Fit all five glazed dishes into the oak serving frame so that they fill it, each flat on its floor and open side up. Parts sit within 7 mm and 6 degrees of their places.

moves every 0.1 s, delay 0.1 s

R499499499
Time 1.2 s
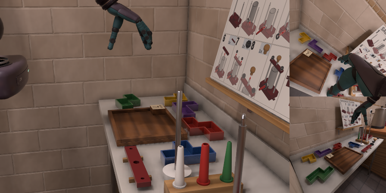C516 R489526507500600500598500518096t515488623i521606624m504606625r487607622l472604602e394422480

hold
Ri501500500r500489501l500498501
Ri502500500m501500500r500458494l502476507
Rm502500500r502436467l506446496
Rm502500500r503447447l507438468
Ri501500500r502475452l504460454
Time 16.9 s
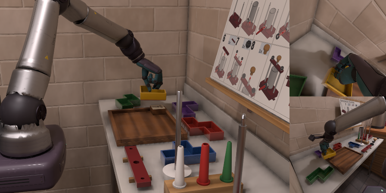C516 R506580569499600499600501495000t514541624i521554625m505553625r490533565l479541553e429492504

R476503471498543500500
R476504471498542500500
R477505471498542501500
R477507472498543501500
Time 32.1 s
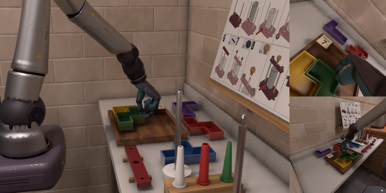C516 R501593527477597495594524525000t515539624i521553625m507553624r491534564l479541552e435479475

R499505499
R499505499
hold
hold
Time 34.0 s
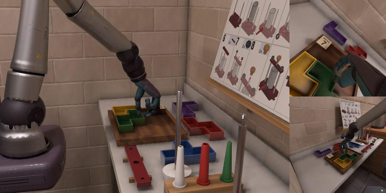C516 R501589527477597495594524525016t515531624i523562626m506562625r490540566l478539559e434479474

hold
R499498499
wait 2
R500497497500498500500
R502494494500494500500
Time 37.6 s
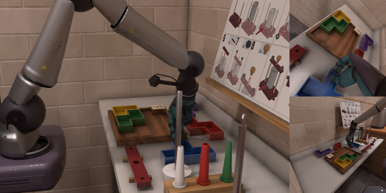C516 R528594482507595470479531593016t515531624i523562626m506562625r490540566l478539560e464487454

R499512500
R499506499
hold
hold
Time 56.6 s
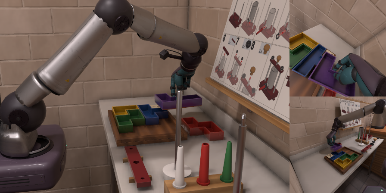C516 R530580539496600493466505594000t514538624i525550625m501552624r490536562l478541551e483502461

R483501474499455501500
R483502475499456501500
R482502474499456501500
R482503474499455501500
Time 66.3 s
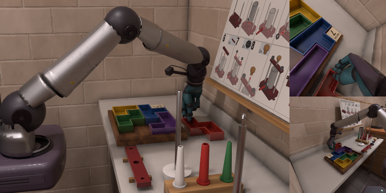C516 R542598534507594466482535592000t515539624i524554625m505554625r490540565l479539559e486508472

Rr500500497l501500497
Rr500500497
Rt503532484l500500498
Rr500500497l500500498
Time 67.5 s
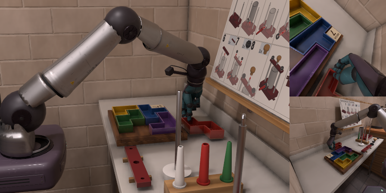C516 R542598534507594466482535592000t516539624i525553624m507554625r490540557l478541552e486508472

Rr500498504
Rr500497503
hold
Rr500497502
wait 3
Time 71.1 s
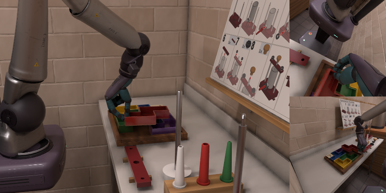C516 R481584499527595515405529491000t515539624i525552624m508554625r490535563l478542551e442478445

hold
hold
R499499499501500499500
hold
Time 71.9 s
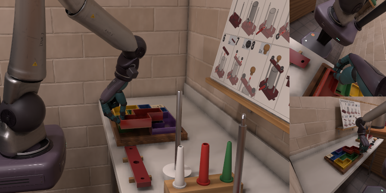C516 R481584498527595516405528489000t515539624i525552624m508554625r490535563l478542551e441478445

R499504502
R499505501
R499506500501500499500
R499506499
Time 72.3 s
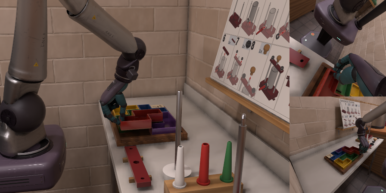C516 R480587499527595517405529489000t515539624i525552624m508554625r490535563l478542551e443478445

R499506499
R499506499
R499506499
R499506499
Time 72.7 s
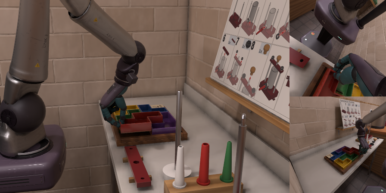C516 R480589499527595517405529489000t515539624i525552624m508554625r490535563l478542551e445479445

R499506499
R500506499
R500506499
R499506500
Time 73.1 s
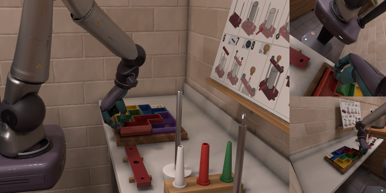C516 R481591499527595517405529489000t515539624i525552624m508554625r490535563l478542551e448480444

R499506500
R499506499
R499505499
R499503499
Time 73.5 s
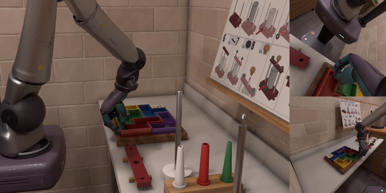C516 R480594499527595517405529489000t515539624i525552624m508554625r490535563l478542551e450481444

R499501499
hold
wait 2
Rt503530485m497485491r500499501
Rt501515494i498494497m499492496
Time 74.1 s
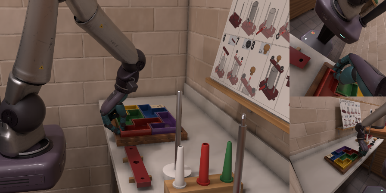C516 R480594499527595517405529489000t515539624i525552624m508554625r490534564l478542551e450481444

Rt500499500i500501500m499500500r500501500
R500498499t500498500i500503500m499502500r500501499
Rt500496500i500505500m500505500
R499498499t500494500i501508501m500509500r500502501l500499502
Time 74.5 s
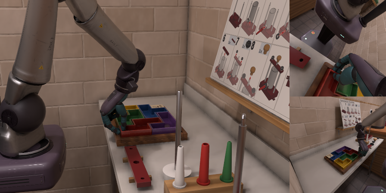C516 R481594499527595517405529489005t515536624i525555624m508556625r490535563l478542551e450481444

R499497499t500494500i499507501m499507500r500503502l500498503
R499496499t500496500m498504500l500498506
R499494499t500499500i499503501r500503502l500499504
R499490499i499501500r500502500
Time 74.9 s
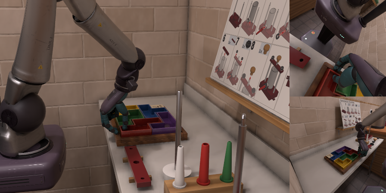C516 R480593499527595517405529489017t515531624i525562625m507563625r490538566l478540556e449480444

R499487499r500502500l500500502
R499487500
R499489500
R500492499l501500501
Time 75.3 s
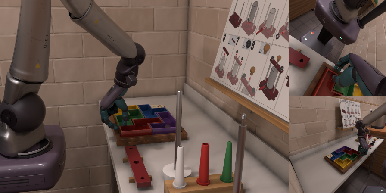C516 R480589499528595517405530489017t515531624i524562625m506563625r490540566l478540558e445479445

hold
hold
Rl500500501
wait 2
R499487500
R499472499
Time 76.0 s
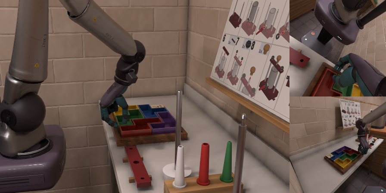C516 R480588499527595517405529489017t515531624i524562625m506563625r490540566l479539560e443478445

R499452499
R499439499
R499433500
R499438500
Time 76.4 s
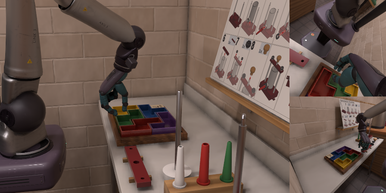C516 R481571499528595517405530489017t515531624i524562625m506563625r490540566l479539560e427475450

R499458499
hold
hold
hold
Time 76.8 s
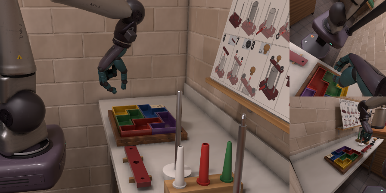C516 R480558499528595517405530489017t515531624i524562625m506563625r490540566l479539560e420475453

hold
hold
hold
hold
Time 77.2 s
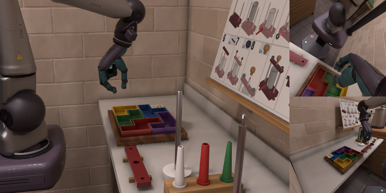C516 R480558499528595517405530489017t515531624i524562625m506563625r490540566l479539560e421475453

hold
hold
hold
hold
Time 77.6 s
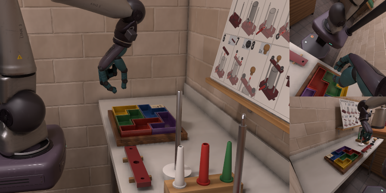C516 R480558499527595517405530489017t515531624i524562625m506563625r490540566l479539560e421475453

done
